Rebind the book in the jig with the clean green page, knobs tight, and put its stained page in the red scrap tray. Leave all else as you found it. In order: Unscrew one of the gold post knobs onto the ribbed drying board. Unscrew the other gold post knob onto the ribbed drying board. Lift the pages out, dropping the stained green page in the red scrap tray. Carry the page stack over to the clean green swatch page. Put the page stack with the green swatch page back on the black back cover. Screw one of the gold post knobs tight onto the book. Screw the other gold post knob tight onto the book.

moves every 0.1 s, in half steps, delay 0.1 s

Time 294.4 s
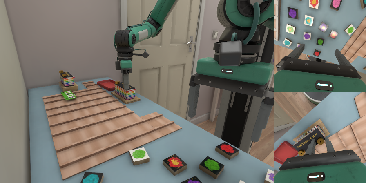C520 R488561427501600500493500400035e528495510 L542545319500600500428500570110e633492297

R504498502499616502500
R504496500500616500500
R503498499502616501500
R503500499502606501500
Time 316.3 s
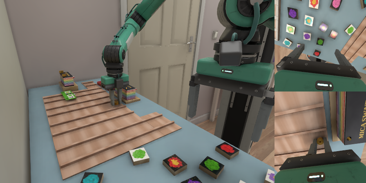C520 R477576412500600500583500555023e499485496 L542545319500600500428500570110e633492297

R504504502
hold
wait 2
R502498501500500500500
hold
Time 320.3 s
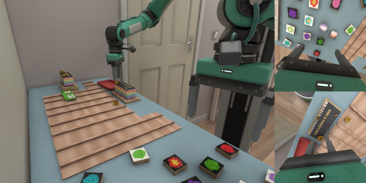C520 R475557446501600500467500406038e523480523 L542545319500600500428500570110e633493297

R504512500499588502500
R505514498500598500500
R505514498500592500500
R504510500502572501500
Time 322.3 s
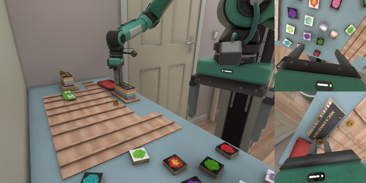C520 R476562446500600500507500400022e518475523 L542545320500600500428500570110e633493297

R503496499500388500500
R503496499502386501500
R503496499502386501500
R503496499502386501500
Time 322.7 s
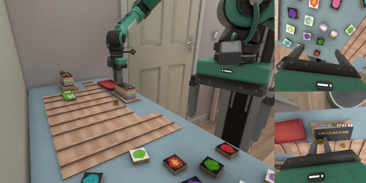C520 R476562446500600500580500439022e505463523 L542545320500600500428500570110e633493297

R503498499502388501500
R503498499502386501500
R504498500502386501500
R504498500502388501500
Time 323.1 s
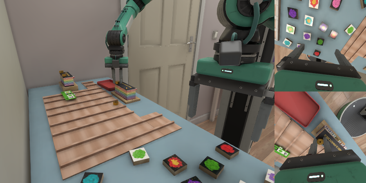C520 R476561446500600500598500519022e497455521 L542545319500600500428500570110e633493297

R504498500500386500500
R504498500500386500500
R504498500501386503500
R504498500501388503500
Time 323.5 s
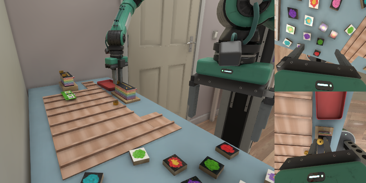C520 R476561446500600500550500587022e493451519 L542545319500600500428500570110e633493297

R504498500500386500500
R503498499500388500500
R503498499502386501500
R503498499502386501500
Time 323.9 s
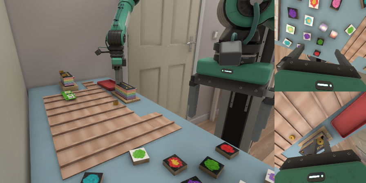C520 R476561446500600500467500594022e491448517 L542545319500600500428500570110e633493297

R504498500500394500500
R504498500500434500500
hold
hold
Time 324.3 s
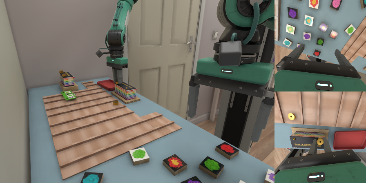C520 R476561446501600500425500567022e489447517 L542545319500600500428500570110e633493297

hold
R503498499499548502513e509512504
R503498499499596502500
R503498499500614500500
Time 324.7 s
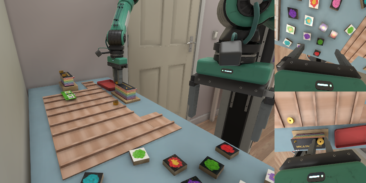C520 R476561446500600500452500588035e491448518 L542545319500600500428500570110e633492297

R501498498500618500500
R502498501500618500500
R502498501499616502500
R502498501499614502500
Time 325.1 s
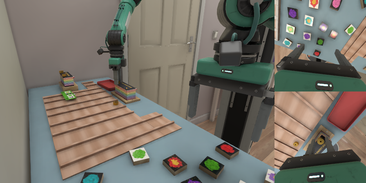C520 R476561446500600500538500592035e493451519 L542545319500600500428500570110e633492297

R502498501500614500500
R502498501500616500500e520524508
R500498500499614502500
R503498499499616502500
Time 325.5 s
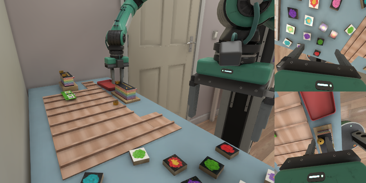C520 R476562446500600500595500531035e497455521 L542545319500600500428500570110e633492297

R503498499499616502500
R504498502498616499500
R502498501498614499500e539542509
R502498501500616500500
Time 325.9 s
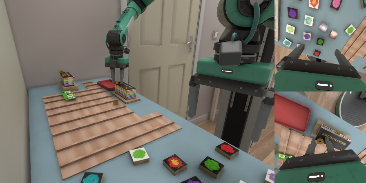C520 R475561446500600500585499447035e504462523 L542545319500600500428500570110e633493297

R502498501500614500500
R503498499499614502500
R503498499499616502500
R502498501500614500500
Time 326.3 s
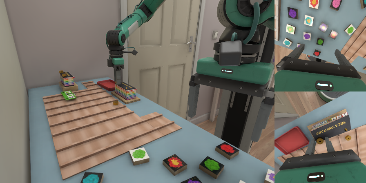C520 R475561446500600500513500401035e515473523 L542545319500600500428500570110e633493297

R502498501500614500500
R503500499500614500500
R503498499500614500500
R503498499501614503500
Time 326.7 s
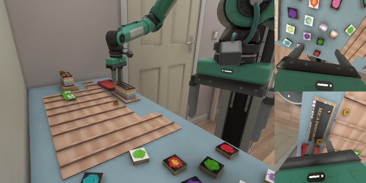C520 R475561446501600500433500426035e530488519 L542545319500600500428500570110e633493297

R504498502501606503500
R504498502500566500500
hold
hold
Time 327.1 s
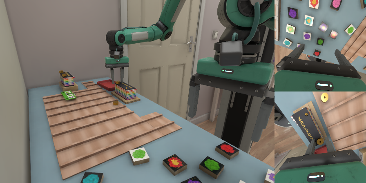C520 R475561446501600500405501469035e540497512 L542545319500600500428500570110e633493297

hold
R503498499499452502486e465470522
R503498499500404500500
R502498501502384501500
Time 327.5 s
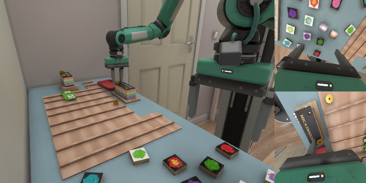C520 R475561446500600500422500437022e533490517 L542545319500600500428500570110e633493297

R500498500500384500500
R502498501500384500500
R502498501500382500500
R503498499500384500500
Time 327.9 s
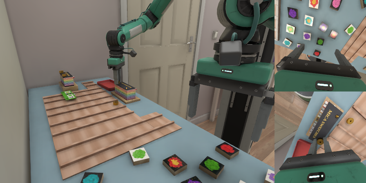C520 R476561446500600500498500400022e518476523 L542545320500600500428500570110e633493297

R503498499502386501500
R503498499502384501500
R503498499500386500500
R503498499500384500500
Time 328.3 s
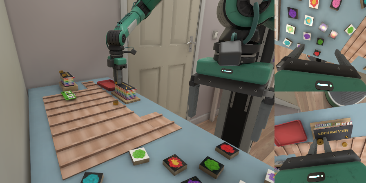C520 R475562446500600500575500434022e505463523 L542545320500600500428500570110e633493297

R503498499502384501500
R503498499502384501500
R503498497500386500500
R505498498500384500500
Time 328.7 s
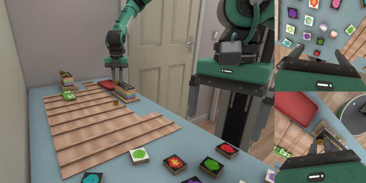C520 R475562446500600500599500515022e497455521 L542545319500600500428500570110e633493297

R505498498500384500500
R505498498500384500500
R505498498502384501500
R505496498502386501500
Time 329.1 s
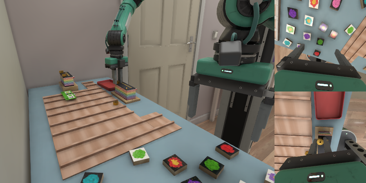C520 R476562446500600500552500586022e493451519 L542545319500600500428500570110e633493297

R503498497500386500500
R503498497500384500500
R505498498500382500500
R505498498500384500500
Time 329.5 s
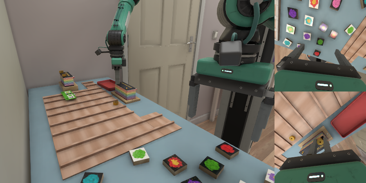C520 R476561446500600500468500595022e490448517 L542545319500600500428500570110e633493297

R503498499500394500500
R503498499500432500500
R504498500500474500500
hold
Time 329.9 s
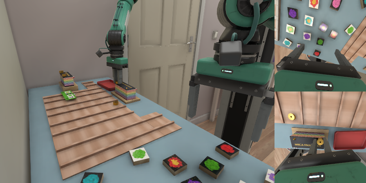C520 R476562446500600500425501566022e489447517 L542545319500600500428500570110e633493297

hold
R503498499500550500513
R503498499500598500500e513518505
R503498499500614500500
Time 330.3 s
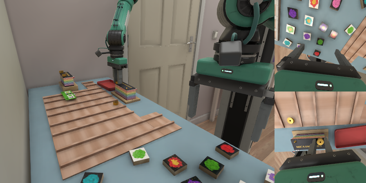C520 R476561446500600500453500588035e490448517 L542545319500600500428500570110e633492297

R502498501500616500500
R502498501500616500500
R503498499499616502500
R503498499499614502500
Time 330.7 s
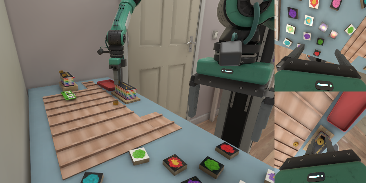C520 R476562446500600500537500593035e493451519 L542545319500600500428500570110e633492297

R502498501500616500500
R500498500500616500500
R501498498499616502500
R502498501499614502500e526528511
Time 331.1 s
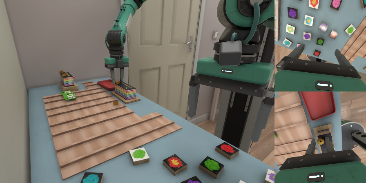C520 R476562446500600500595500531035e496454520 L542545319500600500428500570110e633492297

R504496502498616499500
R504498502498616499500
R503498499500614500500
R503498499500616500500
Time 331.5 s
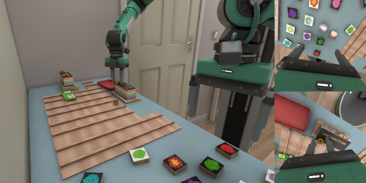C520 R476561446500600500585500447035e503461522 L542545319500600500428500570110e633492297

R502498501499616502500e548552504
R502498501500616500500
R502498501500614500500
R502498501499614502500
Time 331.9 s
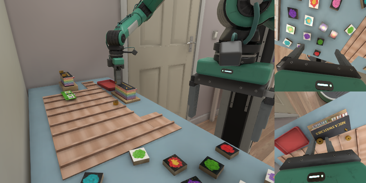C520 R475561446501600500513500401035e514472523 L542545319500600500428500570110e633493297

R504500500499614502500
R503498499500614500500
R503498499500614500500
R502498501500614500500
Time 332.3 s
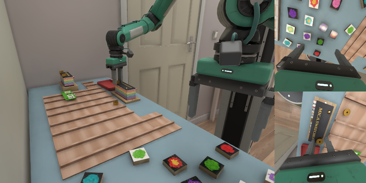C520 R475561446501600500433500426035e529487519 L542545319500600500428500570110e633493297

R502498501501606503500
R503498499501566503500
R504500500500522500500
R502498501
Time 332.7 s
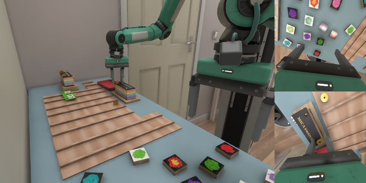C520 R475561446500600500405500469035e539496513 L542545319500600500428500570110e633493297

hold
hold
hold
R504498502
R506498502
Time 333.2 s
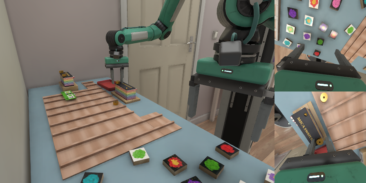C520 R475561446500600500405500468035e538495513 L542545319500600500428500570110e633493297

hold
hold
hold
R502498501500452500486e465468522
R502498501500404500500
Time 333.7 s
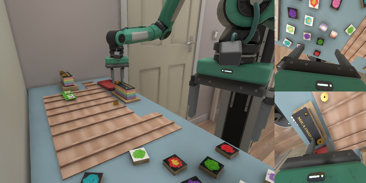C520 R476561446501600500407500464035e536493516 L542545319500600500428500570110e633493297

R502498501500386500500
R503498499500386500500
R503498499500382500500
R503498499500384500500
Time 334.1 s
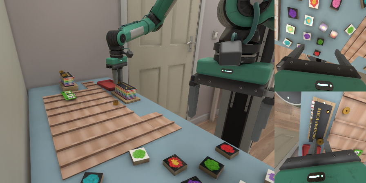C520 R476561446500600500466500406023e521478522 L542545320500600500428500570110e633492297

R502498501502384501500
R502498501502384501500
R503498499500384500500
R503498499500386500500
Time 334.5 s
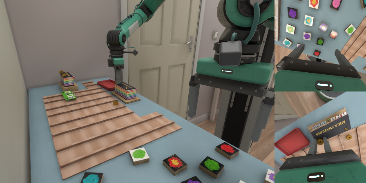C520 R476561446500600500550500414023e508465523 L542545319500600500428500570110e633492297

R503498499502386501500
R503498499502384501500
R503498499500384500500
R504498500500384500500
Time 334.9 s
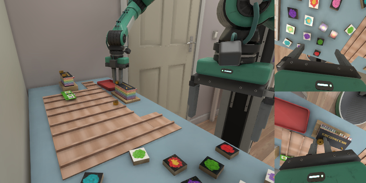C520 R476562446500600500598500482022e499456521 L542545319500600500428500570110e633492297

R504498500502384501500
R504498500502384501500
R504498500502384501500
R504498500500382500500
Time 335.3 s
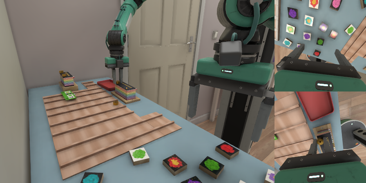C520 R476562446500600500577500564022e494451519 L542545319500600500428500570110e633492297

R503498499500382500500
R503498499502384501500
R503498499502386501500
R504498500500384500500
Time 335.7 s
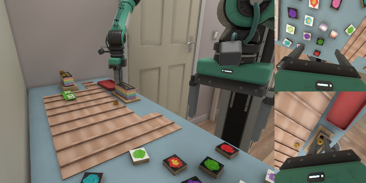C520 R476562446500600500500500600022e491448518 L542545320500600500428500570110e633492297

R504498500500386500500
R504498500500392500500
R504498500500432500500
R504498500500476500500
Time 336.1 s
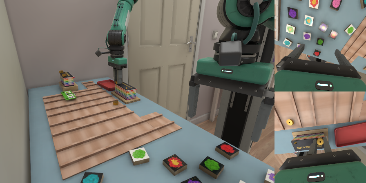C520 R476561447500600500428500570022e489446517 L542545319500600500428500570110e633492297

R503498499500496500500
hold
hold
R503498499500550500513e507512503
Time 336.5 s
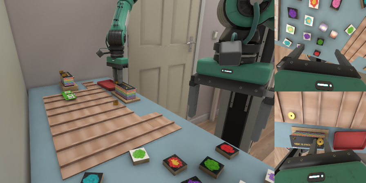C520 R476561447500600500425500566022e489446517 L542545319500600500428500570110e633492297

R503498499500598500500
R504498502500616500500
R502498501500616500500
R502498501500616500500
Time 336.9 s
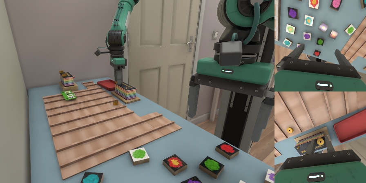C520 R476561446500600500484500599035e491449518 L542545319500600500428500570110e633492297

R502498501499616502500
R503498499499614502500
R503498499500614500500e517522507
R502498501500614500500
